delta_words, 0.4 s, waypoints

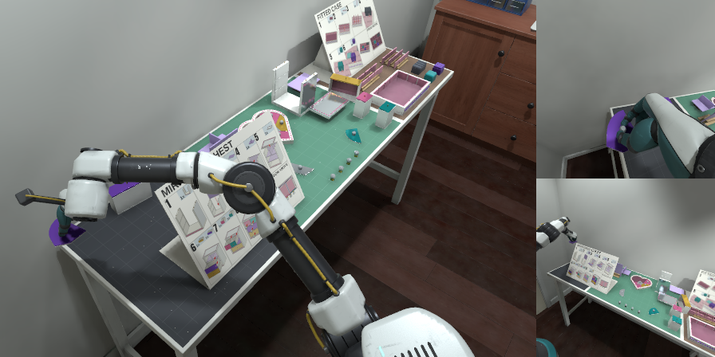R -441 784 629, -40 91 -12, -27 0 96, 2, tips 16 34 124, 16 59 125, 7 45 64, -10 42 57, -22 42 52. Base. Camera 997, 2 70 71, 100 -3 0

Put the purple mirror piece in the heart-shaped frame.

R up 1 tipaway 0 close 2t501506498i501493497m500500500r500500500l500500500 B453469508
